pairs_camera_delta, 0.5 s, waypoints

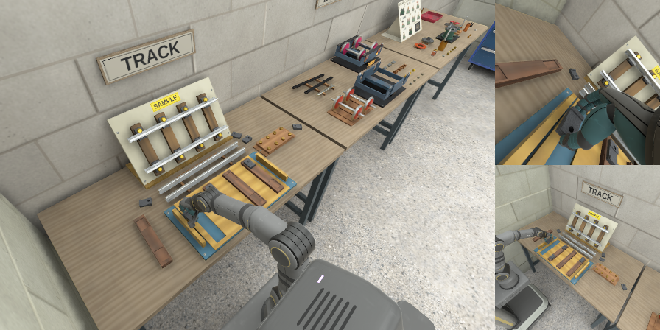R -216 185 1031, -6 67 74, -76 -51 40, 43, tips 12 9 104, 17 64 105, 3 65 105. Base. Camera 969, 4 -67 -74

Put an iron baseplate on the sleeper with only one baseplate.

position x=+173 y=-93 z=+93 rotation rx=+0.0 ry=+2.4 rz=+2.6 grip=-14 thumb thumb_x=+1 thumb_y=+26 thumb_z=-5 index index_x=+0 index_y=-17 index_z=-4 middle middle_x=+0 middle_y=-10 middle_z=-2 | base forward=+0 left=+0 turn_left=+0.0
